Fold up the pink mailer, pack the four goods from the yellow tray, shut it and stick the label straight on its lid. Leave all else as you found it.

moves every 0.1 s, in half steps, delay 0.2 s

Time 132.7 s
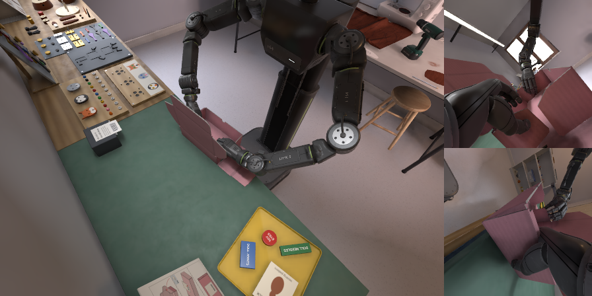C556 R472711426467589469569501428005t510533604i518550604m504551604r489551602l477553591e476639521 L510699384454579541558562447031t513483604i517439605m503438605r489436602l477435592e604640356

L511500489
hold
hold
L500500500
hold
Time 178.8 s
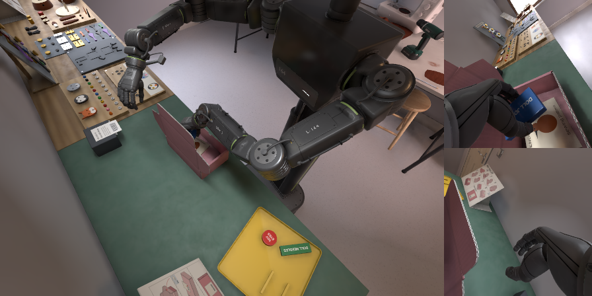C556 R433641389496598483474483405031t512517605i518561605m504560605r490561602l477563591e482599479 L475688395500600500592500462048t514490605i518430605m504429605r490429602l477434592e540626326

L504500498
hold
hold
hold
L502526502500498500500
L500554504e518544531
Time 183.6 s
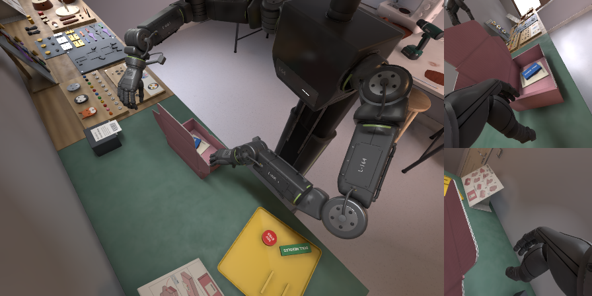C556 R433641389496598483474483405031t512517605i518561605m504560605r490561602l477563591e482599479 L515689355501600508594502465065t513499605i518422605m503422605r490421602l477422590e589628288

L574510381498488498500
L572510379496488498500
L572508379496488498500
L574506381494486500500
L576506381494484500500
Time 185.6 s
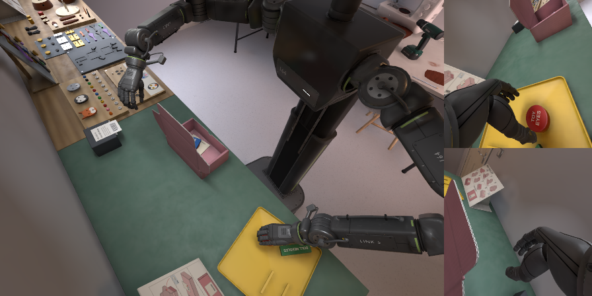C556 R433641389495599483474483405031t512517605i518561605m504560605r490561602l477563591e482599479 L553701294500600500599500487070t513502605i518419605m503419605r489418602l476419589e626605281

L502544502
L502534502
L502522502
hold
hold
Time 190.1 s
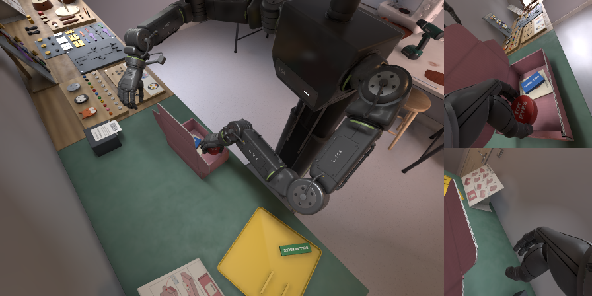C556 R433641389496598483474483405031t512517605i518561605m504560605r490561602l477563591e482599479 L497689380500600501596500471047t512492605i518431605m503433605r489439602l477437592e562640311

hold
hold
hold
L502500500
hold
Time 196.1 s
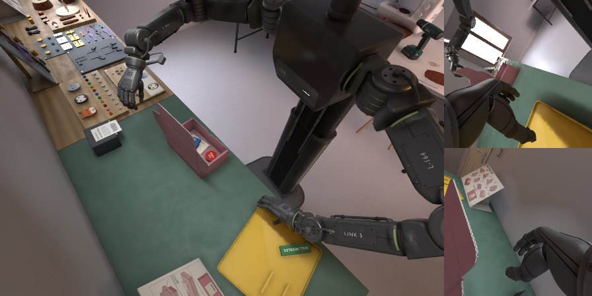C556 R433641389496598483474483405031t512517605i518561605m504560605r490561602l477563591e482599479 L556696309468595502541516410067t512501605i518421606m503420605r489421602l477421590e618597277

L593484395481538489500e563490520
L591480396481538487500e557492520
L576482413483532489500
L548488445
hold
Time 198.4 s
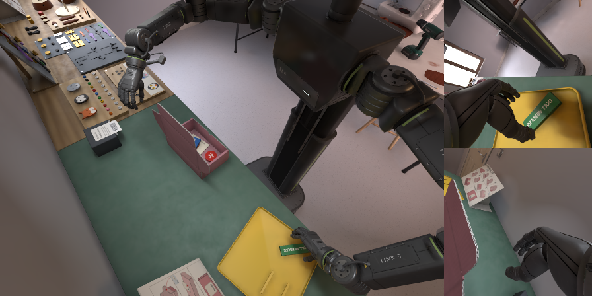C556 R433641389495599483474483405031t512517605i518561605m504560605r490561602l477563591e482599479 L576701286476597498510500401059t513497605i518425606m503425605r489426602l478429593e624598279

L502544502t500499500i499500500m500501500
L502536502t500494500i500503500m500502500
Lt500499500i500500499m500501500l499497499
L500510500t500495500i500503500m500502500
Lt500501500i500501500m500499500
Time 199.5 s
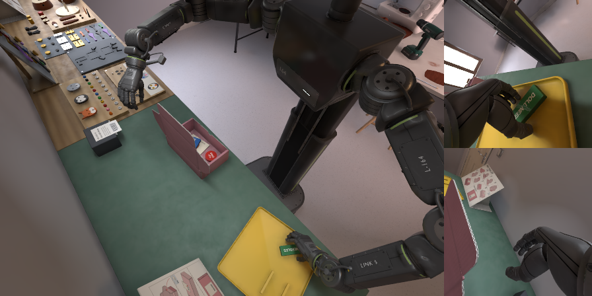C556 R433641389495599483474483405031t512517605i518561605m504560605r490561602l477563591e482599479 L576712286476597498509501400049t512492605i518430605m503430605r490429602l478431593e618605279

Lt500496500i500505500m500505500r500505500l499497498
Lt500496500i500505500m500505500r500505500l499497498
Lt500496500m500505500r500505500l499496498
Lt500496500i500505500m500505500r500505500l499493498
Lt500495500i500505500m500505500r500505500l499493498
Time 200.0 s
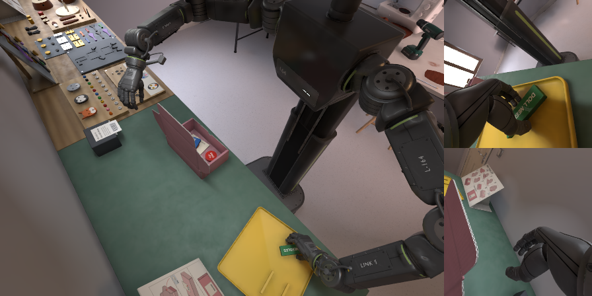C556 R433641389495598483474483405031t512517605i518561605m504560605r490561602l477563591e482598479 L576712286476597498509501400035t513485605i517436605m503438605r490438602l478432593e618605279

Lt500495500m500505500r500505500
Lt500501500i500505500m500500499r500505500
Li500505500r500505500
Li501505500r500505500
Lt500496499i501501500r500501500
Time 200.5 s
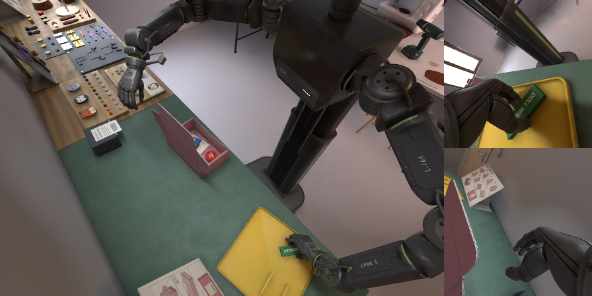C556 R433641389495598483474483405031t512517605i518561605m504560605r490561602l477563591e482598479 L576712286476597498509501400030t513483605i517440605m503441606r490444602l477428593e618605279

Lt500490498i500502499m500501500r500499500
Lt501485497i500504499m500503500
L502502502t501485497i500506499
L502492502t501487497i500507498r500502499
L502476502t500488498m500503499
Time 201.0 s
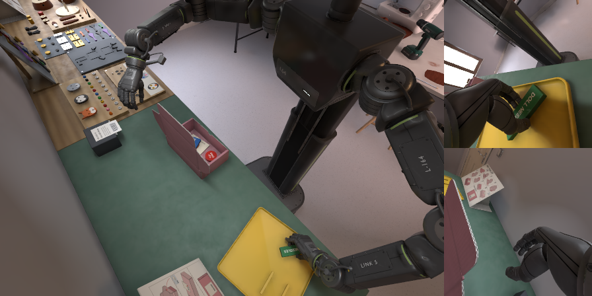C556 R433641389495599483474483405031t512517605i518561605m504560605r490561602l477563591e482599479 L576712286476597498509501400028t513482604i518441605m503441605r489445603l477428592e618604279

L500450502t500490498
L500422502t500492499i500506499
L483422521502496502500
L453450553504490506500t500490498
L427482581509484509500t500488498
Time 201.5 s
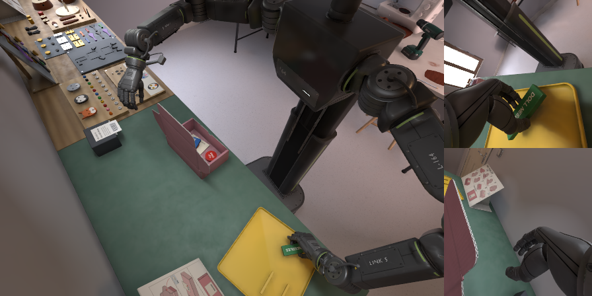C556 R433641389495599483474483405031t512517605i518561605m504560605r490561602l477563591e482598479 L576702287476597498510500401028t513482605i518441605m503442605r489446602l477427592e625598279

L414500598511482511500t500487497i499507498
L411504602511482511500
L409502604511480511500
L411498606509480509500e439528492
L411494608509480507500
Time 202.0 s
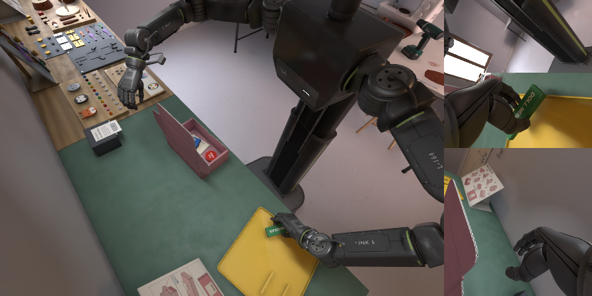C556 R433641389496599483474483405031t512517605i518561605m504560605r490561602l477563591e482598479 L558700305470595500522507403027t513482605i517441605m503441605r489446602l477427592e620601278

L411490606506482506500
L411488606506482506500
L411484606506484504500
L411480606504484502500
L413476606504484500500
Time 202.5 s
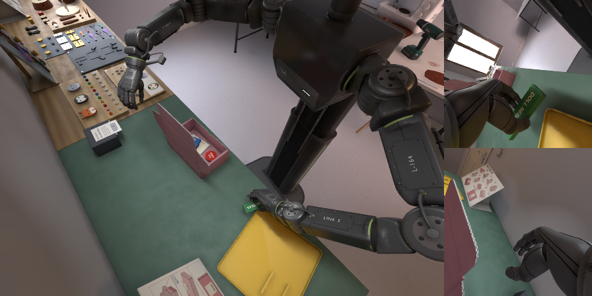C556 R433641389495599483474483405031t512517605i518561605m504560605r490561602l477563591e482599479 L541699325466594501533513406027t513481604i517441605m503441605r489446602l477426592e607605277

L413474606502484500500
L415472606502486498500
L417470604500486496500
L417468604500486494500
L417468606498486494500
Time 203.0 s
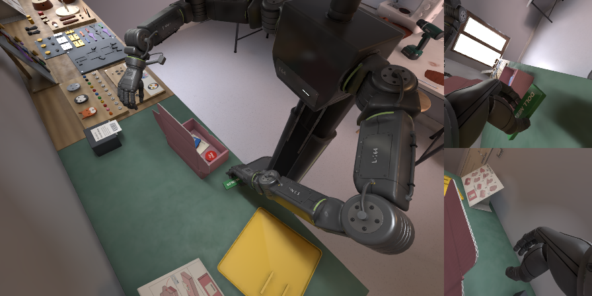C556 R433641389495599483474483405031t512517605i518561605m504560605r490561602l477563591e482599479 L520693349467594499545514412027t513481604i517441605m503441605r489446602l477426592e573604282

L415470606498486494500m501504499
L415474606496486494500
L413480606495486492500
L413484606495484492500e405496611
L411488606495484492500e425508605
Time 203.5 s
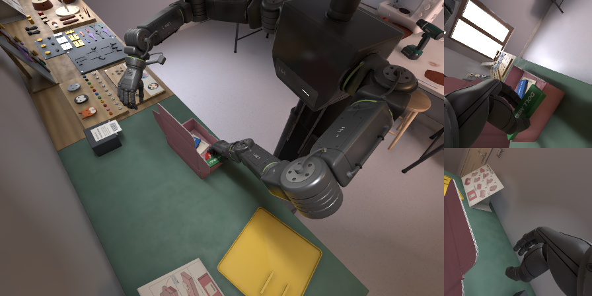C556 R433641389496599483474483405031t512517605i518561605m504560605r490561602l477563591e482598479 L501688370473596493554510417027t513482604i517441605m504442605r489446602l477426592e545599300

L411488604493484492500e439518604
L404486597493482492500e449524606
L395480583494480494500e461524599
L410480560496482494500e473524580
L444486534
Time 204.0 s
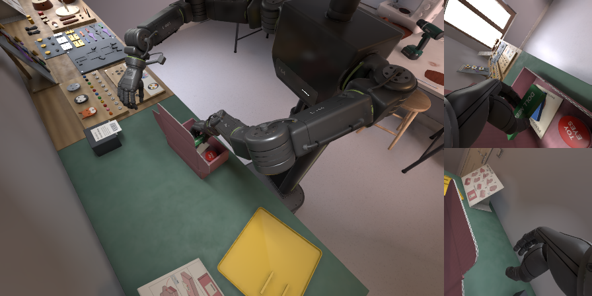C556 R433641389495598483474483405031t512517605i518561605m504560605r490561602l477563591e482598479 L481686391481597486565502424027t513482604i517441605m504442605r489446602l477426592e531601323

hold
Lt499490498i500506499
L500498496t499492499m500503499
L502498498500500502500i500505500
Li500505499r500501500
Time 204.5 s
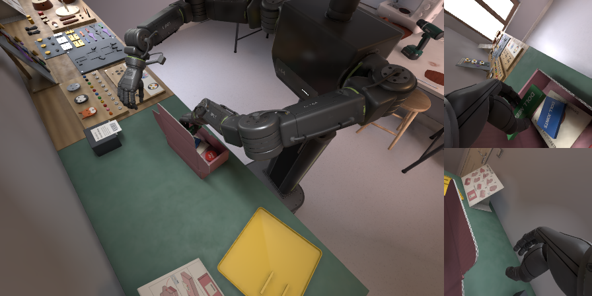C556 R433641389496598483474483405031t512517605i518561605m504560605r490561602l477563591e482598479 L474684395483597484568500427028t513482605i517441605m504442605r489446602l477426592e529603329

Lt500491498
L502504498
L500526496e508536503
L498554496e518570507
L500572496e529592508
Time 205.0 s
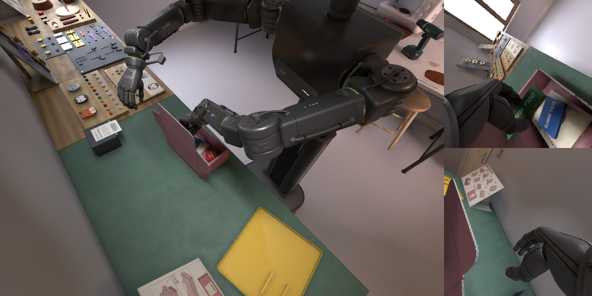C556 R433641389496598483474483405031t512517605i518561605m504560605r490561602l477563591e482598479 L474685395482597484568500427028t512482605i517441605m504442605r489446602l477426592e530605329

L502578496e533596514
L502572498t501489498i500505499e533586518
L504562498t501488498i500506499m500504499e529572520
L504546500e523554518
L504534500m500504498r501502500e519540515
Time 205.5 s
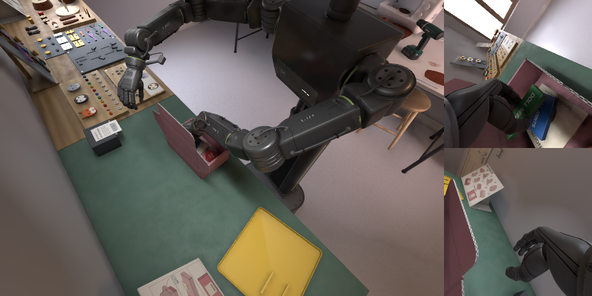C556 R433641389496598483474483405031t512517605i518561605m504560605r490561602l477563591e482598479 L473700395483597484568500427028t512482605i517441605m504442605r489446602l477426592e536623331

L504526500t501492499i500505499m500503499e515530513
L504522500e513524513
L504516498e507518512
Lt500491498r500501500
hold
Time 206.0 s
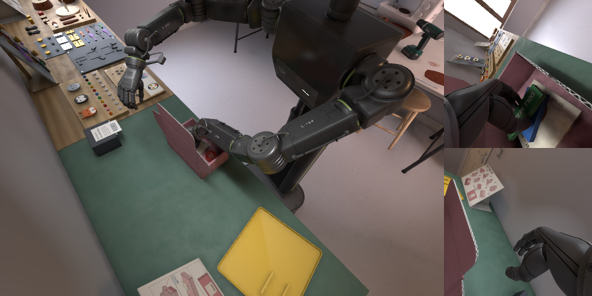C556 R433641389496598483474483405031t512517605i518561605m504560605r490561602l477563591e482598479 L473706395483597484568500427028t513482605i517441605m503442605r490447602l477426592e539629333

Lt499490498
Lt499488498i500506499m500503499
Lt500487497i500507498
Lt500494499i500503499m500502499l500499500
Lt500501500i500499500m501500500l500499500
Lt500501500m500499500r500499500
Lt500501500i500498500m500498500r500498500l500499500
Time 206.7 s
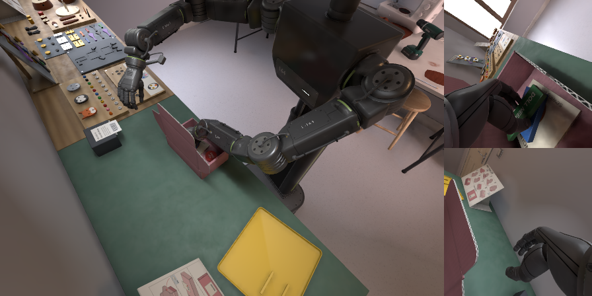C556 R433641389496598483474483405031t512517605i518561605m504560605r490561602l477563591e482599479 L473707395482597484568500427029t513483605i518441605m504442605r490447602l477426592e540630334

Lt500502500i500498500m500497500r500496500l500498499
Lt500503500i500497500m500497500r500496500l500497499
Lt500506500i500491500m500493500r500487500l500493497
L502500500i500489500m500493500r500488500l500495498
Lt499503500i500489500r500490500l500498499
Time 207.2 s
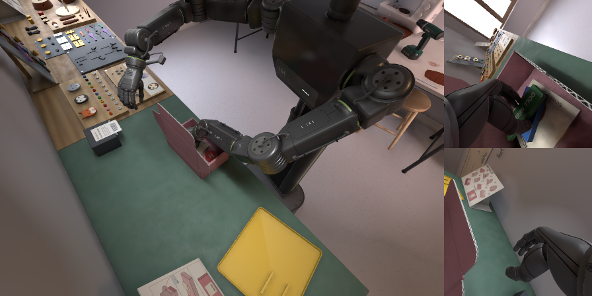C556 R433641389496598483474483405031t512517605i518561605m504560605r490561602l477563591e482599479 L473707395482597484568500427035t513486605i517439605m504438605r490443602l477423591e540630334

Ll500501500
L502494500i500499500
L504486498i500503500l500501501
L504472498i500504500l499501500e503500490
L504456500e507502483
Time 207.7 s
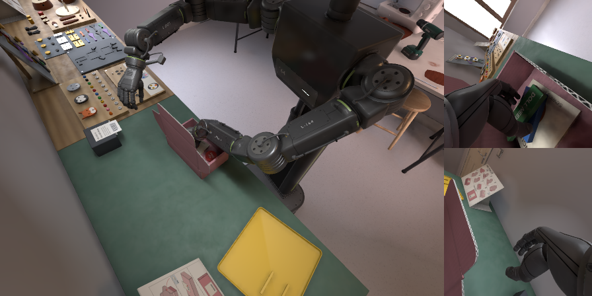C556 R433641389496598483474483405031t512517605i518561605m504560605r490561602l477563591e482599479 L473706395483597484568500427047t513490605i517429605m504432605r490431602l477424591e539630333

L504440500l499502500e509504479
L502428500l500503500e510506477
L502416500l500504500e506498476
L502404498l500503500
L502414498
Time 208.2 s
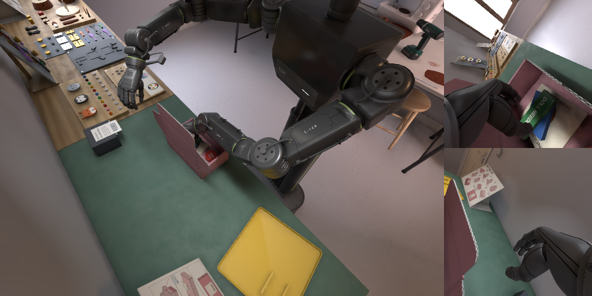C556 R433641389496598483474483405031t512517605i518561605m504560605r490561602l477563591e482599479 L473694395483597484568500427046t513490605i517432605m504432605r490431602l477428591e542630329

L502444498
hold
hold
hold
hold
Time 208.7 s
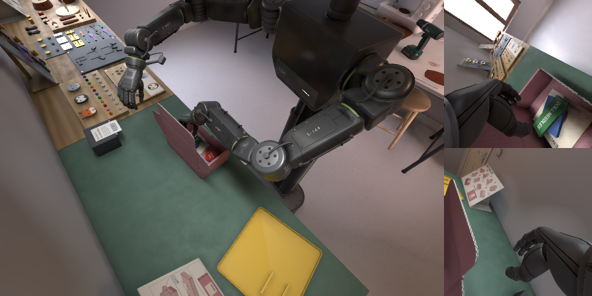C556 R433641389496598483474483405031t512517605i518561605m504560605r490561602l477563591e482599479 L473684395483597484568500427046t513490605i517432605m504432605r490431602l476429591e541627325

hold
hold
L504498500
L506498498
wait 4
B498498501
B494492504
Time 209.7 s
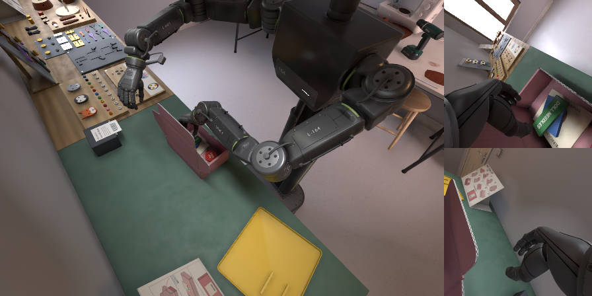C556 R433641389496598483474483405031t512517605i518561605m504560605r490561602l477563591e482599479 L473683395483597484568500427046t513490605i517432605m504432605r490431602l476429591e541627325

B487484507
B481476511
B475468515
B470462518
B465456521
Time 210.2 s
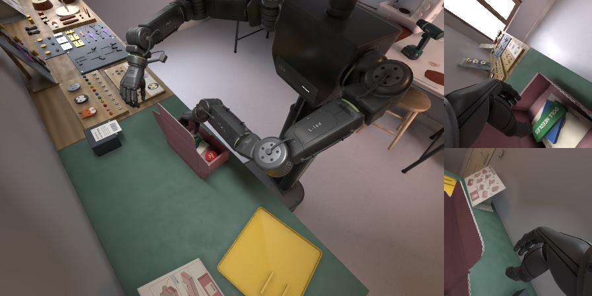C556 R435641395496599483476483404031t512517605i518561605m504560605r490561602l477563591e482598489 L475683401483597484570500429046t513490605i517432605m504432605r490431602l476429591e545627336

B463452523
B461449524
B459448524
B459447525
B460449525
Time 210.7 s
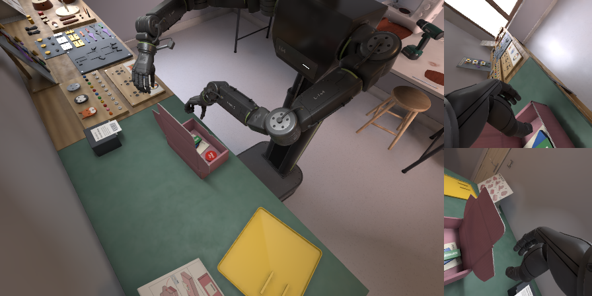C556 R440641414497598483485483403031t512517605i518561605m504560605r490561602l477563591e479599512 L480683424484597482576500435046t513490605i517432605m504432605r490431602l476429591e556627366

B462451523
B465455521
B469460519
B474467516
B479474512
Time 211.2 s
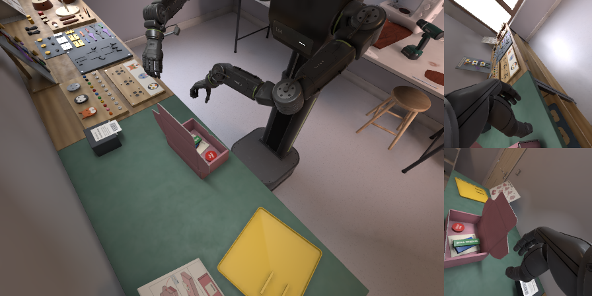C556 R444641435499598483493482402031t512517605i518561605m504560605r490561602l477563591e475599534 L483683448486597480582500442046t513490605i517432605m504432605r490431602l476429591e564627395

B485482508
B492490505
hold
hold
hold
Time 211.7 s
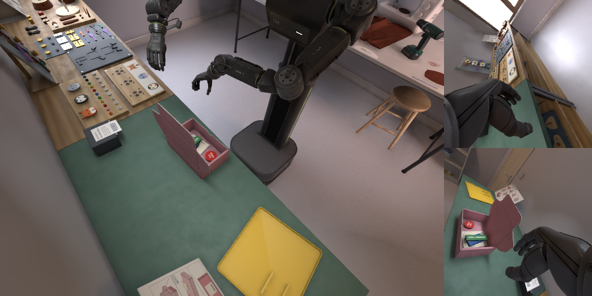C556 R446641443499598482497482402031t512517605i518561605m504560605r490561602l477563591e473599541 L484683458487597480584500445046t513490605i517432605m504432605r490431602l476429591e566627405

hold
hold
hold
hold
hold
